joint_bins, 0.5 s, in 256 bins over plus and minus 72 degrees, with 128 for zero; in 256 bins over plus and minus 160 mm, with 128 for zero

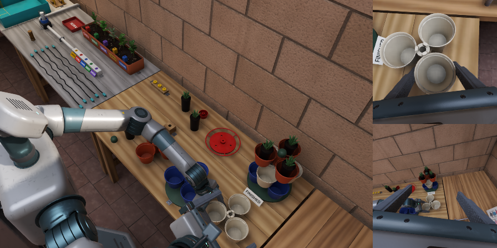R joints 13 87 55 125 104 -96 -132, 409 -472 659, 80 18 -57, 1 -96 -29, 128. L joints 67 -4 -96 73 -120 53 18, 601 -256 51, 20 -43 -88, -91 -42 0, 99. Torso joints 764. Base. Camera 152 -647 1340, 37 53 -76, 84 -55 2

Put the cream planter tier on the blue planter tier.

128 128 128 128 128 128 128 255 134 129 129 135 129 132 135 177 128 128 128 128
